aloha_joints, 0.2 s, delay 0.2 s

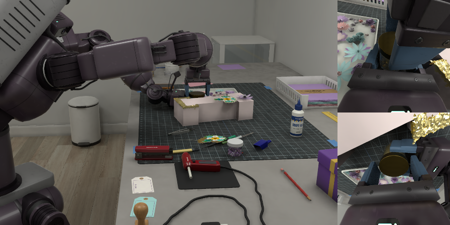R joints -43 135 83 86 102 -78 -11, 786 -331 79, 0 0 -100, -72 70 0, 75. L joints 143 12 -119 72 -19 -39 -38, 782 -325 42, 59 -79 -15, -80 -60 1, 60. Torso joints 32. Camera -478 -1298 514, 71 63 -31, 66 -75 -1
[2.497, 0.205, -2.076, 1.257, -0.337, -0.677, -0.663, 0.64, -0.753, 2.359, 1.453, 1.507, 1.772, -1.364, -0.191, 0.80, 0.032]

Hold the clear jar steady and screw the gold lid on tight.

[2.497, 0.205, -2.077, 1.256, -0.335, -0.676, -0.664, 0.54, -0.752, 2.359, 1.452, 1.508, 1.772, -1.364, -0.190, 0.61, 0.032]
